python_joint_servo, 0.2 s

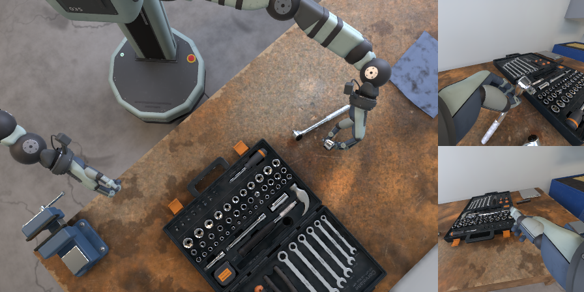R joints 112 17 71 82 21 -16 -1, 554 122 190, -32 73 -60, 94 30 -14, 0, tips 54 80 67, 19 68 88, 4 71 93, -11 66 89. L joints 135 80 -2 34 -38 -60 8, 445 672 136, 43 -66 -62, -84 -54 -1, 5, tips 13 -31 104, 17 -48 105, 3 -49 105, -10 -48 102. Torso joints 724. Camera 568 378 984, -11 -1 -99, -6 100 0
right.servo_j([1.959, 0.296, 1.233, 1.432, 0.372, -0.283, -0.012])
right.gripper.move(0.000)
right.move_thumb(0.054, 0.080, 0.067)
right.move_index(0.019, 0.068, 0.088)
right.move_middle(0.004, 0.071, 0.093)
right.move_ring(-0.011, 0.066, 0.089)
left.servo_j([2.362, 1.392, -0.028, 0.598, -0.657, -1.041, 0.145])
left.gripper.move(0.005)
left.move_thumb(0.013, -0.031, 0.104)
left.move_index(0.017, -0.048, 0.105)
left.move_middle(0.003, -0.049, 0.105)
left.move_ring(-0.010, -0.048, 0.102)
torso.move(0.724)

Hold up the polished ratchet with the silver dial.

right.servo_j([1.878, 0.304, 1.262, 1.409, 0.287, -0.299, -0.018])
right.move_thumb(0.054, 0.081, 0.066)
right.move_index(0.020, 0.068, 0.089)
right.move_ring(-0.011, 0.066, 0.088)
left.servo_j([2.349, 1.439, 0.161, 0.609, -0.487, -1.118, 0.040])
left.gripper.move(0.000)
left.move_thumb(0.013, -0.047, 0.097)
left.move_index(0.017, -0.038, 0.102)
left.move_middle(0.003, -0.044, 0.103)
left.move_ring(-0.011, -0.045, 0.102)
